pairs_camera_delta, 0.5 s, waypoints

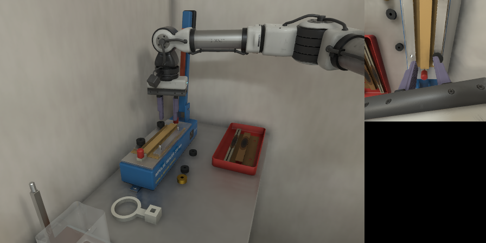R -42 -18 746, 0 90 43, -99 -7 14, 33. Base. Camera 428, 0 -90 -43

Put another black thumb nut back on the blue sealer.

position x=+70 y=+37 z=-15 rotation rx=-0.2 ry=+58.4 rz=+27.6 | base forward=+0 left=+0 turn_left=+0.0
